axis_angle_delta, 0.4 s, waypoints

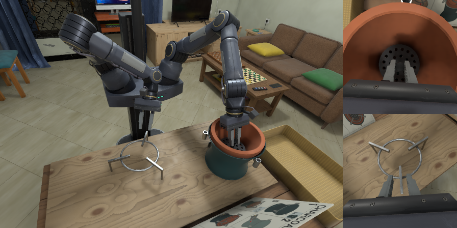R 438 -110 966, 54 -33 -78, -52 -85 0, 30. L 652 207 970, 38 0 -93, 1 -100 0, 20. Base. Camera 998 -257 1526, -69 33 -64, 39 92 5

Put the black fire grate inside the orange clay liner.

right position: 0.0 0.0 0.0
left position: -0.1 0.0 -0.5; rotation: -0.72 -0.23 -0.66 0.5; gripper: 0.0
base: 0.0 0.0 0.0
